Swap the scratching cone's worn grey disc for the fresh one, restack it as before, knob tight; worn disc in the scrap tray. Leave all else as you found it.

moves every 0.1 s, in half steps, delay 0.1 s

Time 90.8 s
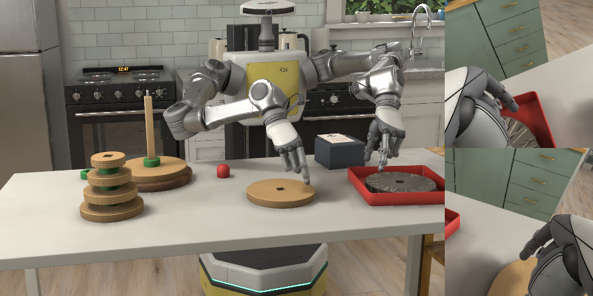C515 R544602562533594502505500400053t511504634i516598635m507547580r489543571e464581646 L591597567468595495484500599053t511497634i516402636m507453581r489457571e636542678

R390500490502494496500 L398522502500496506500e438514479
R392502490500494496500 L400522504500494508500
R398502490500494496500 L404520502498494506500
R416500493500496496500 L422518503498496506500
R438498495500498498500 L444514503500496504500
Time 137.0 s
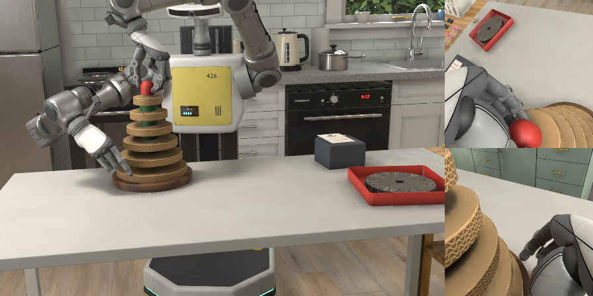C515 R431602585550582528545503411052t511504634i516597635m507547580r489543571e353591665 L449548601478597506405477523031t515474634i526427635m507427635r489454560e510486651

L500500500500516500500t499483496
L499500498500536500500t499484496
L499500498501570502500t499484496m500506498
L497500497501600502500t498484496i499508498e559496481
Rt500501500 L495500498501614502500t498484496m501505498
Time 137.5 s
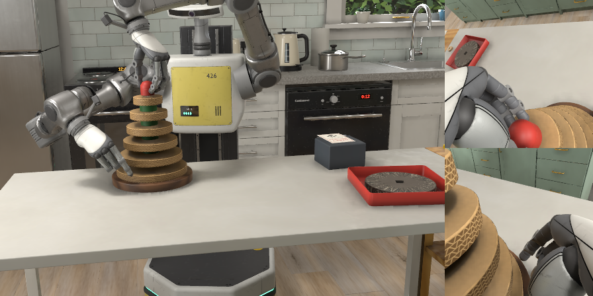C515 R431602585550582528546503411052t511504634i516597635m507547580r489543571e353591665 L449549601485598516427478565031t514474634i526428635m506427635r489454560e518485648

L496498499501616502500t498484496
L494498500501614504500t498484496e577524464
L494498502501616504500t498484496
L493498505501616502500t498483496e564542460
L493498505503616501500t498483496e553550458
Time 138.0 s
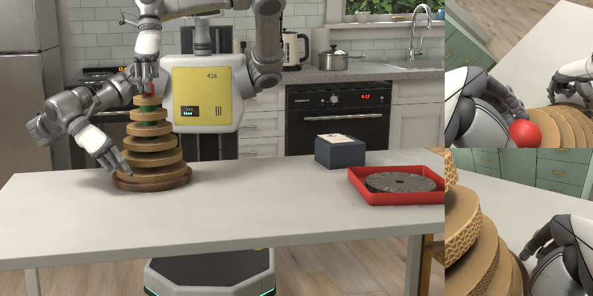C515 R431602585550582528546503411053t511503634i516597635m507547580r489543571e353591666 L448549601507598521523478595031t514474634i526428635m507426635r489454560e537492640

L496498506503614501500t498483496m500506499e542558457
Rt500503500 L496498508503614501500t498483495
L499498509503616501500t498483495
L499498509503616501500t498484496e494564460
L501498508502616499500t498484496e475560466
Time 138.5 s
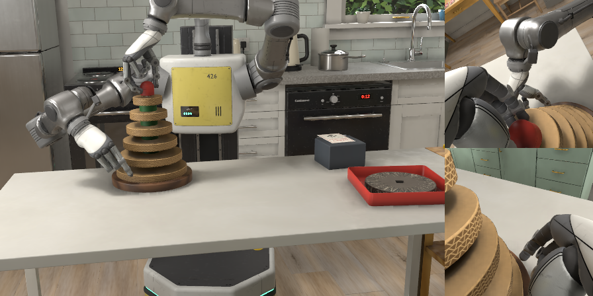C515 R431602585550582528545503411053t511503633i516597635m507547580r489543571e353591666 L448549601522598504595478524031t514475634i526428635m507427635r489454560e544507629

Rt500504501 L503498508502616499500t498484496i499507498m500505498e456556471
L505498507501616497500t498484496e443552478
L505498507501616497500t498484496e429542485
L506498506501616497500t498484496e419532493
Rt500504500 L506498506501610497500t498483495i499508498e420522501
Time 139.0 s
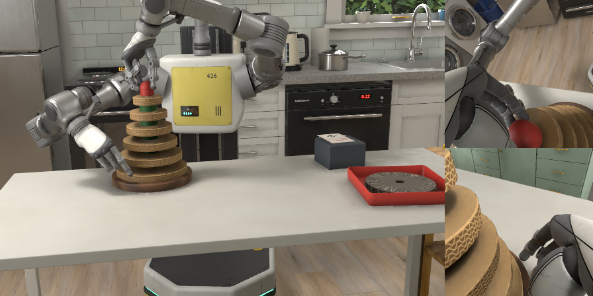C515 R431602585550582528545503411052t511504634i516597635m507547580r489543571e353591666 L448549602513598482566479428031t514474634i526427635m507426635r489454560e531520624

L506498504501570496500t498482495m500506498
Lt498482495i498509498
L503498503499504496500t498481495m500507498
Lt498480495
Lt498480495
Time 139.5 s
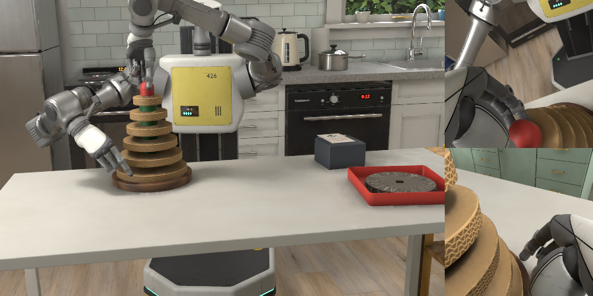C515 R431602585550582528545503411052t511504634i516597635m507547580r489543571e353591666 L448549602508598480541478411031t514474634i525428635m507427635r489454560e524521624

Lt499485496i499507498m500505498
Rt500504501 Lt499495499i500502500m500502500
L501498504500498500500t500501500i500499500m500499500
L501498504500490500500
L501498502497478499500i500499500m500498500
L500498500497454499500t500500499i500498500
L500498500500430500500t500502500i500497500m500497500e542488500
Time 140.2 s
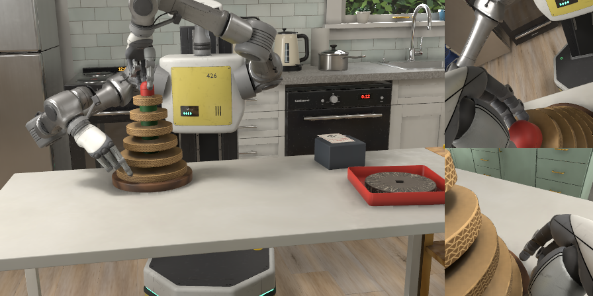C515 R431602585550582528545503411051t511505634i516597635m507547580r489543571e353591666 L448549602511597480551477417035t514477634i526426635m507425635r489454560e527520624

L499500498501406502500t499504500i500493500m500494500r500501503
L499498496499392503500r500501506e562468508
L499498496499384503500t500502500r500501507
Rt500503500 L499498496501384502500r500501506
L501500496501384502500t500499500i500499500m500499500r500501505e532444529
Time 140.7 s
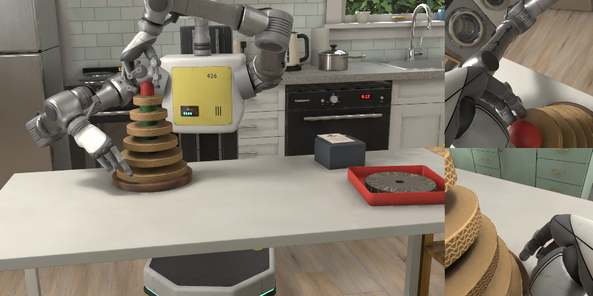C515 R431602585550582528546503411051t511505634i516597635m507547580r489543571e353591666 L448549602523597497597477492046t513481634i526419635m507419635r489455567e542511627

L502500495498384501500r500501504
L504498494498382501500r500501502
Rt500502500 L504498494498382501500e482440540
L507498495498384501500
L507498495498384501500e453446542
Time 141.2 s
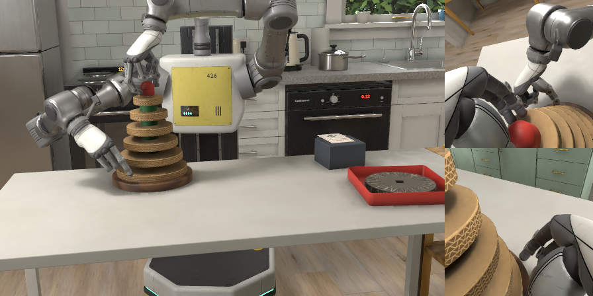C515 R431602585550582528546503411051t511505634i516597635m507547580r489543571e353591666 L448549601514597519553476581046t514480634i526418635m507418635r489456571e540494637

Rt500501500 L508498497497382499500e438454541
L506498500497382499500e427464539
L506498500499384498500
L509498501499384498500e418484531
L508498504499384498500e414492528
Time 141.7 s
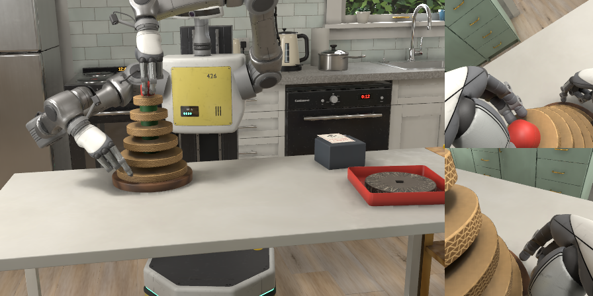C515 R431602585550582528545503411051t511505634i516597635m507547580r489543571e353591665 L448549601489597521453476585046t514480634i526418635m507418635r489457571e523485647

Rt500501500 L506498504499392498500
L505498502499432496500
Rt500500501 L504500501499474496500
hold
hold
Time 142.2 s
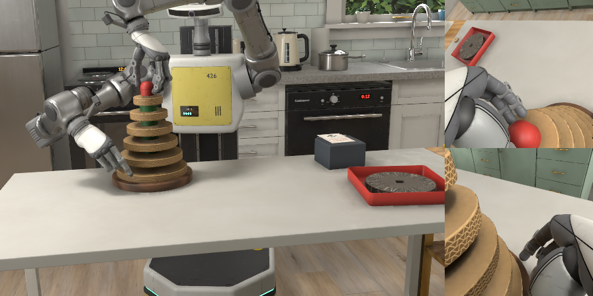C515 R431602585550582528545503411051t511505634i516597635m507547580r489543571e353591665 L449549601480598510411478541046t514480634i526418635m507418635r489457571e513485650

Lt500498500i500502500m500501500
Lt501495500i500505500m500505500
Rt500500499 Li500505500m500508500
R503506503 L501498502501502502500t501496500i500505500m500504500
Rt500499499 L501498502501504502500t500501500i500505500m500504500
